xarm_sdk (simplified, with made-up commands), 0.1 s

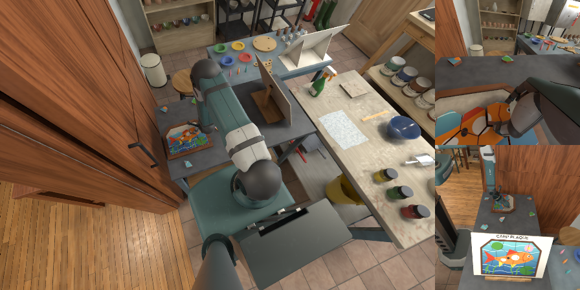R 564 56 36, 16 49 -86, 76 -62 -21, 27, tips 15 17 124, 15 74 125, 6 44 65. Base. Camera -3 149 966, 40 -17 -90, -40 -92 0
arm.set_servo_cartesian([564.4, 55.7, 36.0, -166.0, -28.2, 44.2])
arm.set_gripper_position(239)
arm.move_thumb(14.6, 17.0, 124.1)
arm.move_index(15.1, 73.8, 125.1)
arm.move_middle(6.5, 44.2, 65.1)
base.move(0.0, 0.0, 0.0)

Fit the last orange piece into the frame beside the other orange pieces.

arm.set_servo_cartesian([563.1, 56.5, 34.2, -166.1, -28.2, 44.2])
arm.set_gripper_position(107)
arm.move_thumb(15.4, 23.7, 123.4)
arm.move_index(15.9, 67.3, 124.1)
arm.move_middle(6.5, 44.2, 65.6)
